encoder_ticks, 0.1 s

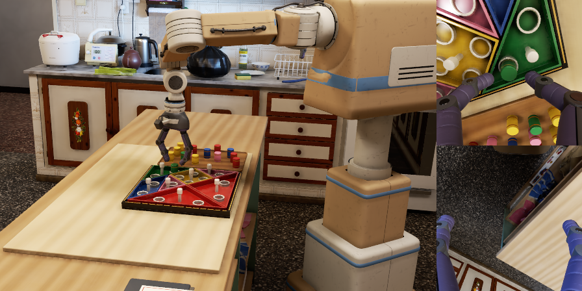R joints 125 1 -106 78 -84 37 74, 400 -89 1172, 0 0 -100, 0 100 0, 126, tips 0 -74 146, 0 74 147. L joints 95 84 -119 104 -66 -6 -37, 262 523 909, 1 0 -100, 84 55 1, 37, tips 0 27 146, 0 -26 146. Torso joints 594. Base. Camera -1087 1093 1430, 84 -45 -31, -46 -89 3
3468,2062,844,2934,1097,2465,2888,126,0,-74,146,0,74,147,3132,2999,692,3233,1301,1983,1623,37,0,27,146,0,-26,146,594,0,0,2048

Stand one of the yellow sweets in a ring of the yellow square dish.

3467,2061,844,2933,1097,2465,2887,126,0,-74,146,0,74,147,3151,2986,712,3230,1263,1998,1631,37,0,28,146,0,-27,146,594,0,0,2048
